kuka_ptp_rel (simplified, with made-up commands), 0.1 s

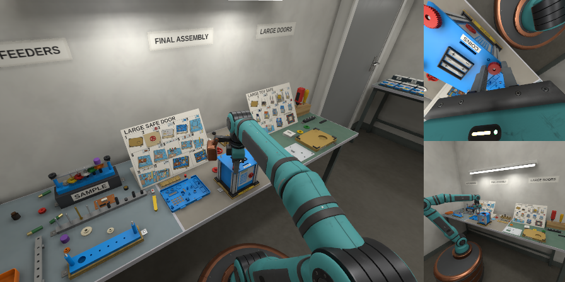R joints 32 -30 125 0 84 -76, 308 -156 168, 0 0 -100, -69 73 -1, 31. Base. Camera -91 412 771, 57 -60 -56, -72 -69 1

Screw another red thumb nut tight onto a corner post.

; hold
